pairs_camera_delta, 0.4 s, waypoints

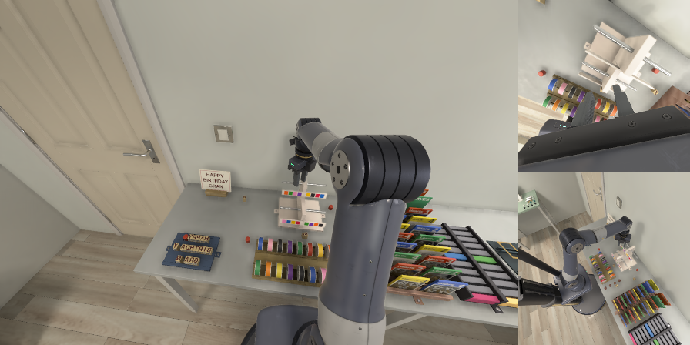R 166 33 697, 2 78 63, 78 -40 47, 34. Base. Camera 730, 0 -76 -65

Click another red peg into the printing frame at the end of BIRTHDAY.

position x=+117 y=-19 z=+23 rotation rx=+0.4 ry=-27.9 rz=-18.7 | base forward=+0 left=+0 turn_left=+0.0
